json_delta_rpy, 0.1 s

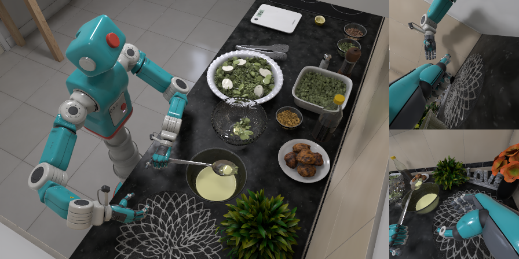R 385 -286 1100, 0 86 -50, 97 -13 -23, 41, tips 10 6 82, 14 56 82, 3 56 82, -8 56 81, -18 58 72. L 335 -137 979, 19 -51 -84, -8 84 -53, 0, tips 36 -66 51, 15 -31 37, 3 -30 35, -8 -28 32, -20 -28 31. Camera 719 -502 1936, -31 49 -82, 88 48 -4

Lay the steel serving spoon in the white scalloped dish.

{}
